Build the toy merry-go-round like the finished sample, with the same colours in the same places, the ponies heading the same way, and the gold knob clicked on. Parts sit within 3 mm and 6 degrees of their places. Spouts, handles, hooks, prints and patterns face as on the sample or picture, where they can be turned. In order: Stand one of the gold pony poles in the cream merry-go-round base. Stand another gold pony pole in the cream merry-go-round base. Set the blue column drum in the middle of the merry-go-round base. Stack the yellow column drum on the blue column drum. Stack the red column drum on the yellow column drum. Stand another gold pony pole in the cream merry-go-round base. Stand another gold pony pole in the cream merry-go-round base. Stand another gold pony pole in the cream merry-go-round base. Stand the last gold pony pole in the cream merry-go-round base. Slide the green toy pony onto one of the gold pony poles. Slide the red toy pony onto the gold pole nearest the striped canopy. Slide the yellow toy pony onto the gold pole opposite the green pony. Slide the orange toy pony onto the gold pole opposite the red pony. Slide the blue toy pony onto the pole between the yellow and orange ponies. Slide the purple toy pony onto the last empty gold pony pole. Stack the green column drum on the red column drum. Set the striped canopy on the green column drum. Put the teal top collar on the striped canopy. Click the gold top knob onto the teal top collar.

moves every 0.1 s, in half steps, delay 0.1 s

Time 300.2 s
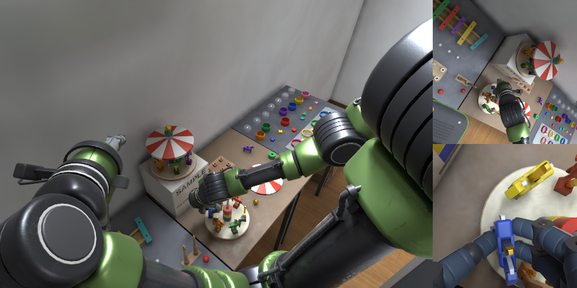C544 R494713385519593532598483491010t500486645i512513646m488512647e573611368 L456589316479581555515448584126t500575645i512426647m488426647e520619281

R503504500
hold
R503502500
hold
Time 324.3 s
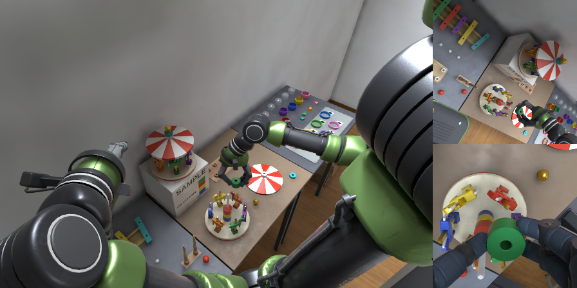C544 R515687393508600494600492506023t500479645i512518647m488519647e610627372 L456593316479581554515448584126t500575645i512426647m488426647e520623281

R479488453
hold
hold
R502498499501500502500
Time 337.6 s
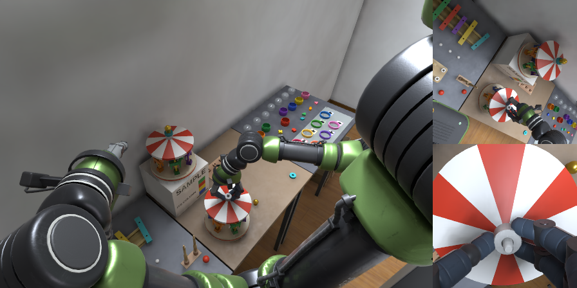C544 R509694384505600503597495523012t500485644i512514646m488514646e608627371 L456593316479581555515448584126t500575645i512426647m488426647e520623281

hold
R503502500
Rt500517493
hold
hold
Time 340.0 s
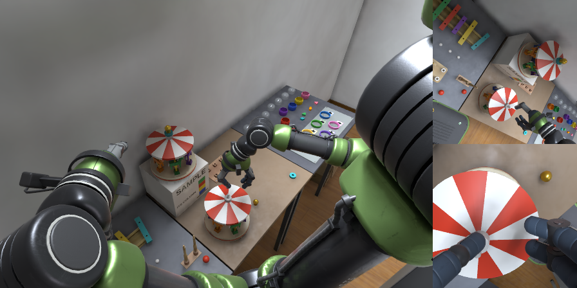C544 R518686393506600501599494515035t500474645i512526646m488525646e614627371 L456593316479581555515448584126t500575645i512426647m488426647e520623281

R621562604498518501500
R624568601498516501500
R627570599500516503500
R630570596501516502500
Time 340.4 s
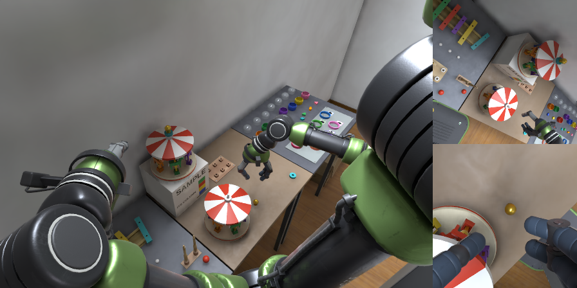C544 R539697411505600499600495505035t500474645i512526646m488525646e625627366 L457593316479581555515448584126t500575645i512426647m488426647e520623281

R632568592501516502500
R634568591501518502500
R636568587501518502500
R636568584502518503500
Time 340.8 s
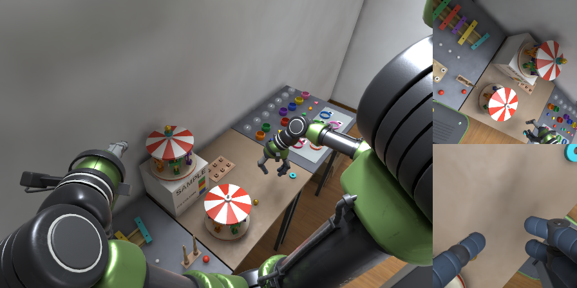C544 R557707424503600499600497496035t500474645i512526646m488525646e627627362 L456593316479581555515448584126t500575645i512426647m488426647e520623281

R631568578502520503500
R614566566502520503500
R588560551502520503500
R559546533502516503500
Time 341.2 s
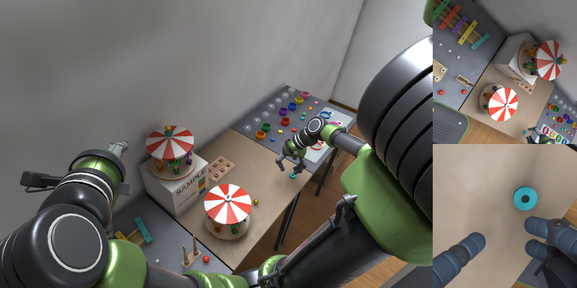C544 R576717435501600499599499486035t500474645i512526646m488525646e624627360 L456593316479581555515448584126t500575645i512426647m488426647e520623281

R533528517
R515514506
hold
hold
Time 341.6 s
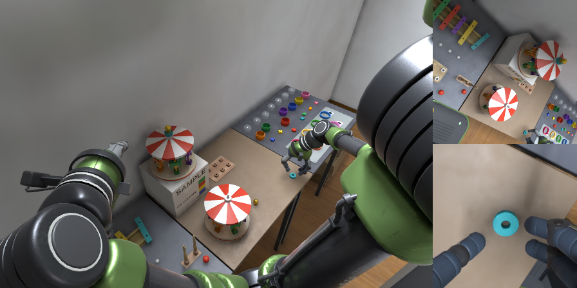C544 R581722438500600499598500480035t500474645i512526646m488525646e623627362 L456593317479581554515448584126t500575645i512426647m488426647e520623281

hold
R501510502502500499500
R500522503
R500532503
R500534500
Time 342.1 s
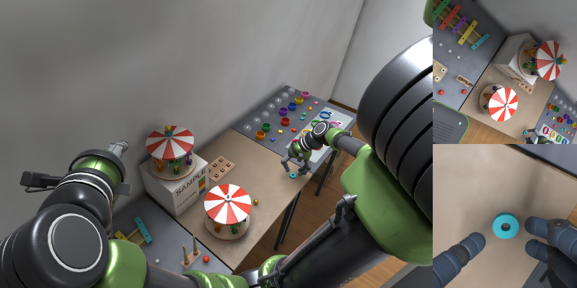C544 R581724439500600500598500480035t500474645i512526646m488525646e622627364 L456593316479581554515448584126t500575645i512426647m488426647e520623281

R502530499
R502526499
hold
hold
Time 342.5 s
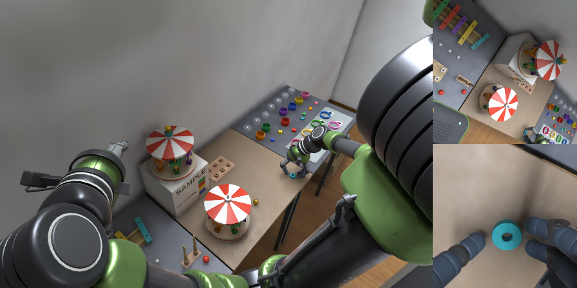C544 R581729439500600500598500480035t500474645i512526646m488525646e621628366 L456593317479581554515448584126t500575645i512426647m488426647e520623281

hold
Rt500503500i500496500m500497500
Rt500504500m500496500
Ri500495500
Rt500504500i500495500m500496500
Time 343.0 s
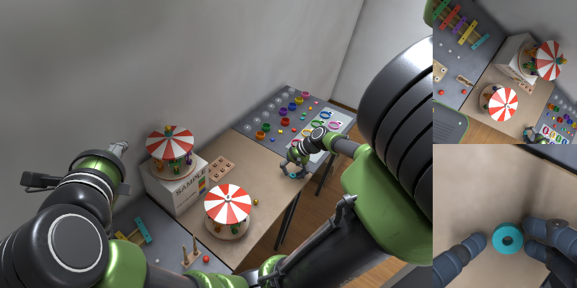C544 R581729439500600500598500480031t500476645i512523646m488524646e621628366 L456593316479581555515448584126t500575645i512426647m488426647e520623281

Rt500504500i500495500m500496500
Rt500504500i500496500m500496500
Rt500504500i500495500m500496500
Rt500499500i500495500m500499500
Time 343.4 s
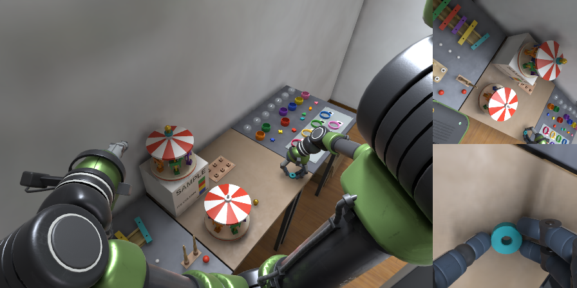C544 R581729439500600500598500480023t500479645i512519646m488520646e621628366 L456593316479581554515448584126t500575645i512426647m488426647e520623281

Rt500501500i500499500
Rt500505498i500497499m500496499
R502502499t500510497i500495498m500494498
Rt500511496i500494497m500493497
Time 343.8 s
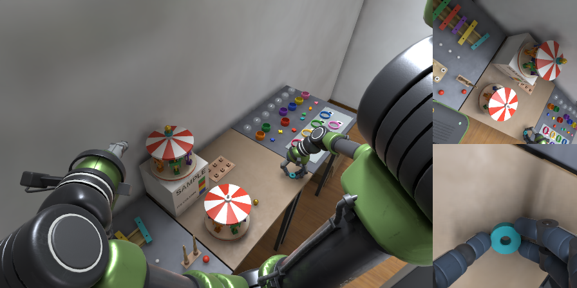C544 R581729439500600500598500480020t500481645i512517646m488518646e621628366 L456593316479581554515448584126t500575645i512426647m488426647e520623281

Rt500510497i500493498m500492498
Ri500493498
Rm500492498
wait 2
R502490499
R498478497500498500500
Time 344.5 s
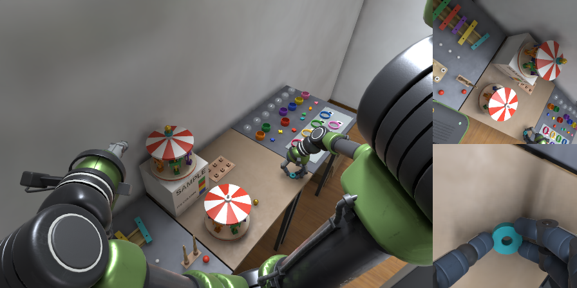C544 R581729439501600500598499480019t500482645i512517646m488518646e621628366 L456593316479581554515448584126t500575645i512426647m488426647e520623281

R482460486500494500500
R462448471500490500500
R435436449500486500500
R414428432500484500500
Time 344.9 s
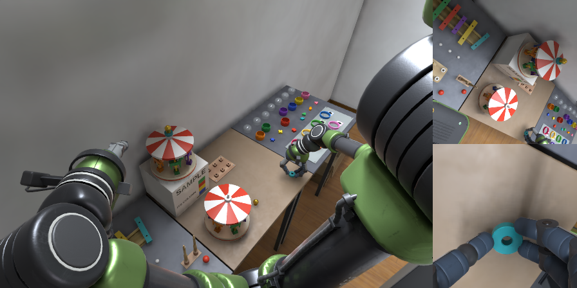C544 R579725437501600500598499483019t500482645i512517646m488518646e622627363 L456593317479581554515448584126t500575645i512426647m488426647e520623281

R399422422500484500500
R393420414500486500500
R389422412500486500500
R386422409500486500500
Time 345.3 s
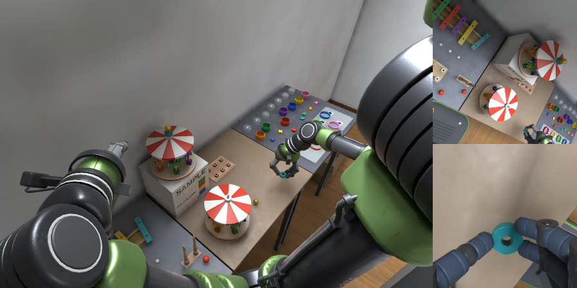C544 R564713426502600501600498491019t500482645i512517646m488518646e628627359 L456593316479581554515448584126t500575645i512426647m488426647e520623281

R385424410498486501500
R383426408498486501500
R383428408498486501500
R382430407498486501500
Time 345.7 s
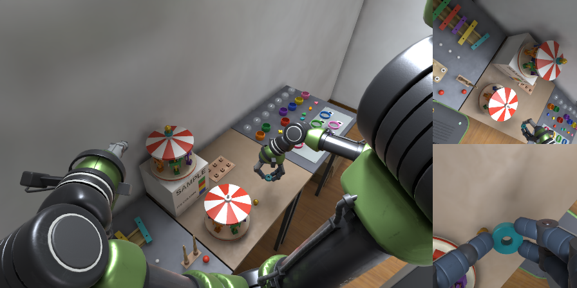C544 R546701412502600501600498499019t500482645i512517646m488518646e630627362 L456593316479581554515448584126t500575645i512426647m488426647e520623281

R382432407500486500500
R382434407500486500500
R386440409499486498500
R393448414497484500500
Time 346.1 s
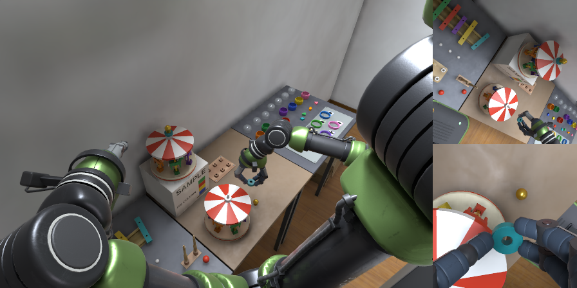C544 R527691398502600502600497506019t500482645i512517646m488518646e624628368 L456593316479581554515448584126t500575645i512426647m488426647e520623281

R411464427497484500500
R431482444498484501500
R459494466
hold
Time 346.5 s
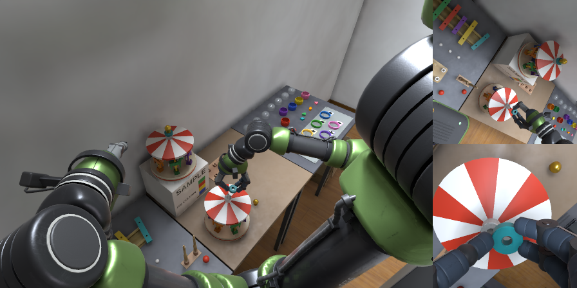C544 R510684385503600501599497516019t500482645i512517646m488518646e611627371 L456593316479581554515448584126t500575645i512426647m488426647e520623281

hold
R502498499
hold
hold
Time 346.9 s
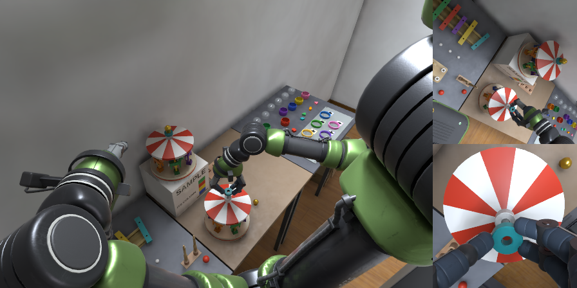C544 R509684384503600501598497517019t500482645i512517646m488518646e610627371 L456593316479581555515448584126t500575645i512426647m488426647e520623281

hold
hold
hold
R504498502
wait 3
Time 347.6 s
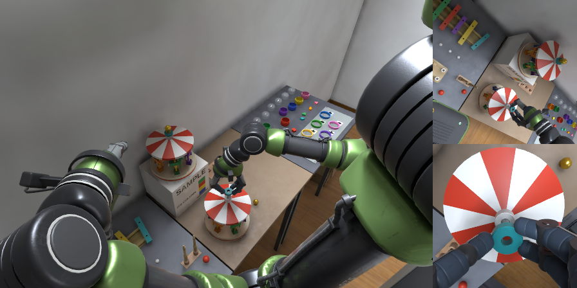C544 R509684384503600501598497517019t500482645i512517646m488518646e610627371 L456593316479581555515448584126t500575645i512426647m488426647e520623281

hold
R503504500500500497500
R503510500
R502514499
R502516499499498498500t500508498i500492497m500491497
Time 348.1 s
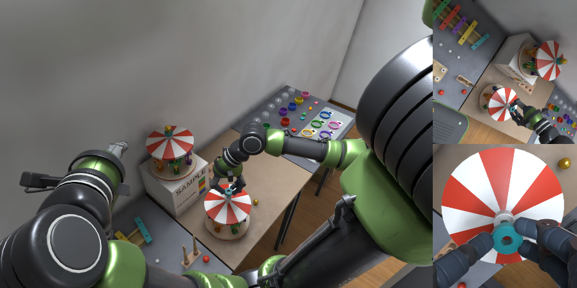C544 R509686384504600501598496517019t500482645i512517646m488518646e609627371 L456593316479581555515448584126t500575645i512426647m488426647e520623281

R500518500
R503518500
R503520500
R503520500
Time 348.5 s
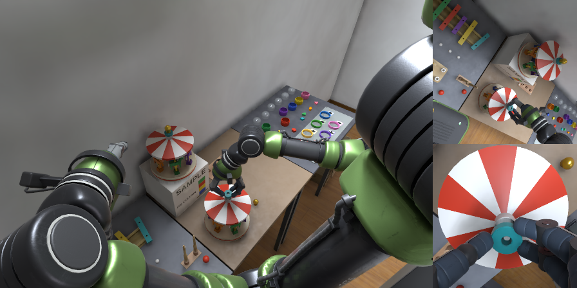C544 R509689384504600501598496518019t500481645i512516646m488518646e609627371 L456593316479581555515448584126t500575645i512426647m488426647e520623281

R503520500
R503518500
R503512500
hold
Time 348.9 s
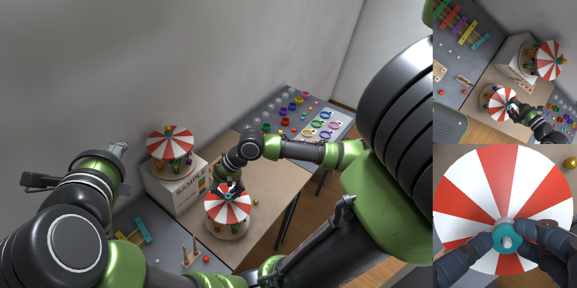C544 R509691384504600501598496518019t500481645i512516646m488518646e608627371 L456593316479581555515448584126t500575645i512426647m488426647e520623281

hold
hold
Rt500504499i500497499m500496499
Rt500501500i500499500m500500501
Rt500498500i500502500m500502500
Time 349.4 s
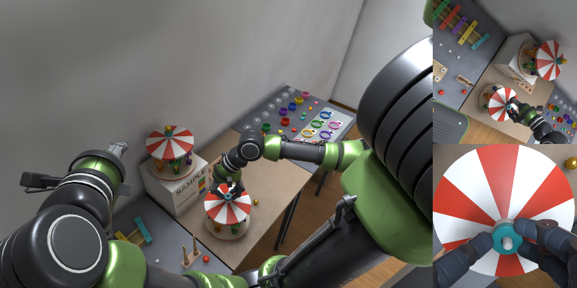C544 R509692384504600501598496518019t500481645i512516646m488518646e608627371 L456593316479581555515448584126t500575645i512426647m488426647e520623281

Rt500497500i500503500m500503500
Rt500496500i500504500m500504500
Rm500503500
Ri500503500
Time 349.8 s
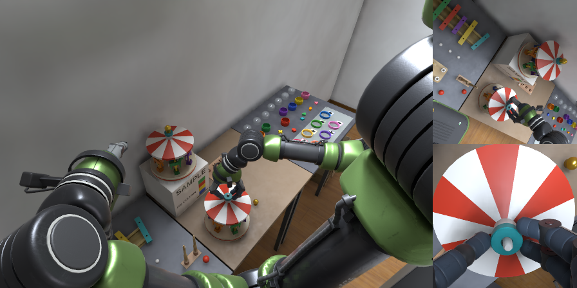C544 R509692384504600501598496518027t500477645i512520646m488522647e608627371 L456593316479581555515448584126t500575645i512426647m488426647e520623281

Rt500498500i500502500
R503484500i500502500m500501500
R503460500
R511446507
R528448519498502504500i500501500
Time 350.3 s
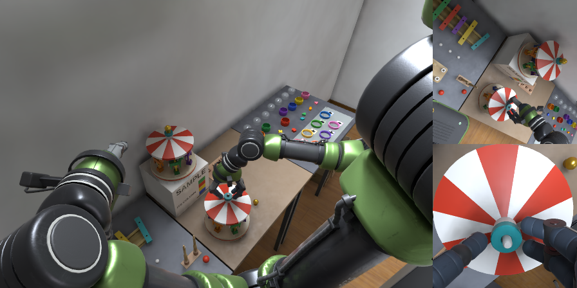C544 R509689384504600501598496518030t500476645i512523646m488523647e609627371 L456593316479581555515448584126t500575645i512426647m488426647e520623281

R553470540496502508500
R582498563492504516500
R606528577490504520500
R619554588489504521500
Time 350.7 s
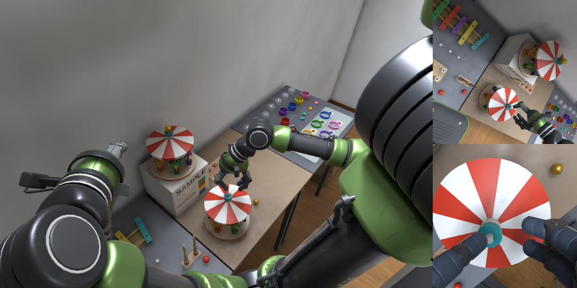C544 R515684389501600499598500517031t500475645i512523646m488523647e616628370 L456593316479581555515448584126t500575645i512426647m488426647e520623281

R614576581492506519500t500502500i500499500m500498500
R601598568495508514500t500505499i500496499m500495499
R577614544500510503500t500502500i500499500m500498500
R549628518505512494500t500505499i500495499m500495499
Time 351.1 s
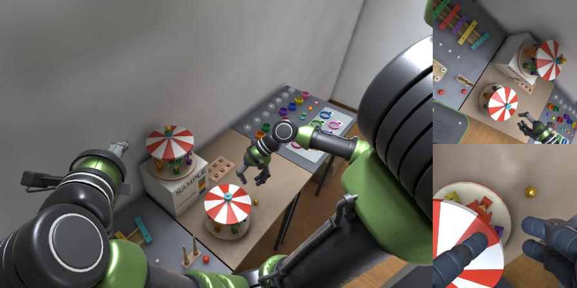C544 R534697403489599493598512514026t500478645i512522646m488521646e629627363 L457593316479581555515448584126t500575645i512426647m488426647e520623281

R524622499509512485500t500499500i500500501m500501500
R510602490511510481500
R503570490511508481500
hold
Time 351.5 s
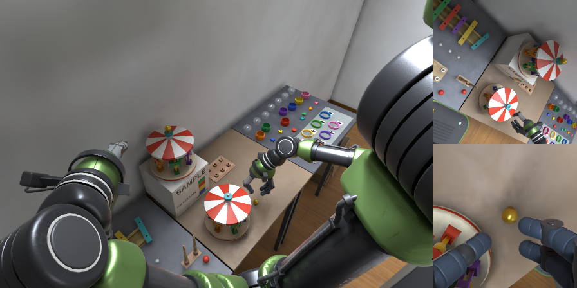C544 R538714403495600497600505508025t500479645i512521647m488520646e627627365 L456593316479581554515448584126t500575645i512426647m488426647e520623281

R500516497t500499501
hold
hold
R502500499
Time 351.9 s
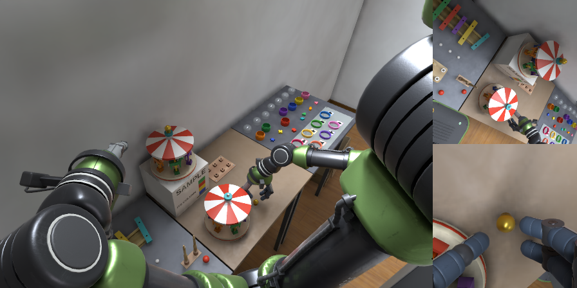C544 R538719403500600500600500506027t500477646i512521647m488521646e625628367 L456593316479581555515448584126t500575645i512426647m488426647e520623281

hold
R502506499
R502520499
R500532497
R500538500
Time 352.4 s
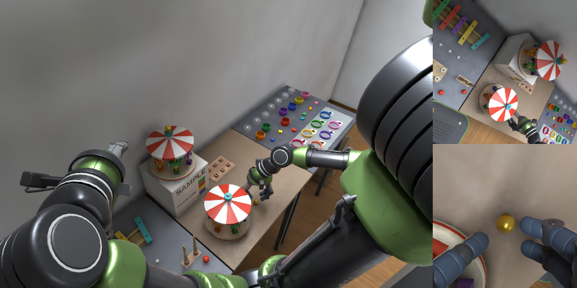C544 R538720403500600500600500506027t500477646i512521647m488521646e624628367 L456593316479581555515448584126t500575645i512426647m488426647e520623281

R500536500500500503500
R501532502
R503524500
hold
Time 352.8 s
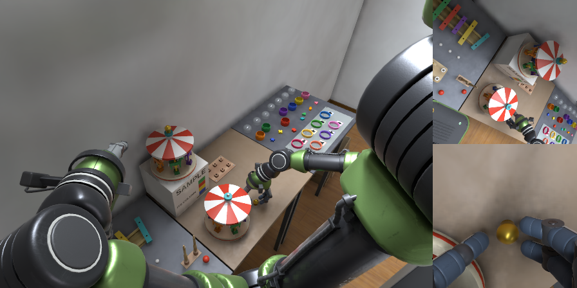C544 R537726403500600500600500506027t500477646i512521647m488521646e621628369 L456593316479581554515448584126t500575645i512426647m488426647e520623281

hold
hold
Rt500506500i500494500m500496501
hold
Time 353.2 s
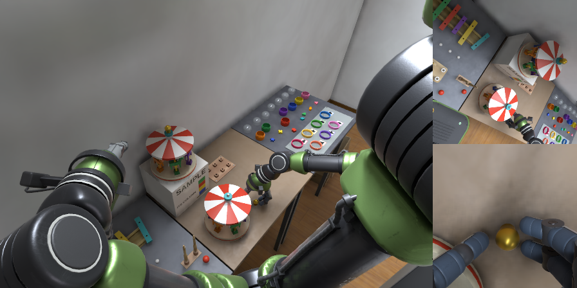C544 R537728403499600500600501506026t500478646i512521647m488521646e621628369 L456593316479581555515448584126t500575645i512426647m488426647e520623281

Rt500506499i500494499m500495500
Rt500506500i500494500m500494500
Rt500506500i500494500m500494500
Rt500502500i500498500m500494500
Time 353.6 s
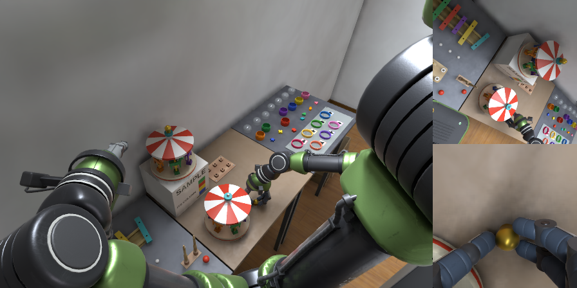C544 R537728403499600500600501506015t500484646i512515647m488516647e621628369 L456593316479581555515448584126t500575645i512426647m488426647e520623281

Rt500505498i500496498m500496498
Rt500515493i500488495m500488495
Rt500525487i500481491m500482491
Rt500523488
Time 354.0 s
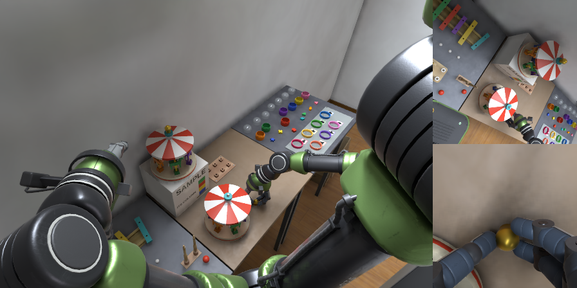C544 R537728403499600500600501506010t500486645i512514647m488514647e621628369 L456593316479581555515448584126t500575645i512426647m488426647e520623281

Ri500481492m500482492
hold
hold
R502488499i500480491m500481491
R503474500498498501500
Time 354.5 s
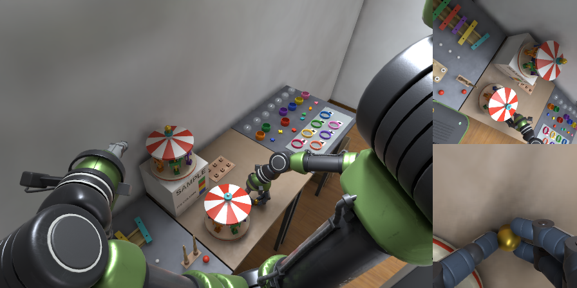C544 R537728403499600500600501506010t500487644i512513647m488514647e621628369 L456593316479581555515448584126t500575645i512426647m488426647e520623281

R505448506495496504500t500522489m500480491
R505422514492492506500
R502392516491490507500
R493372513491488507500
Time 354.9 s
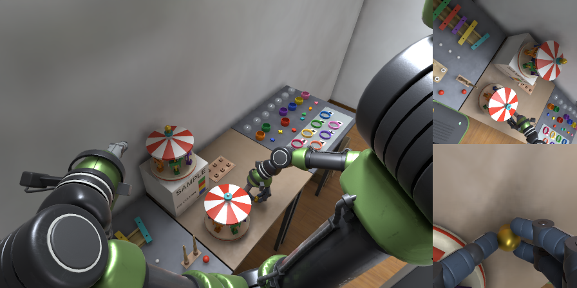C544 R538721403498600498600502508010t500487644i512513647m488514647e623628367 L456593316479581555515448584126t500575645i512426647m488426647e520623281

R470364498494490505500t500524487i500478490m500479490
R448368475497490500500
R420380448501492494500
R401392428503494490500
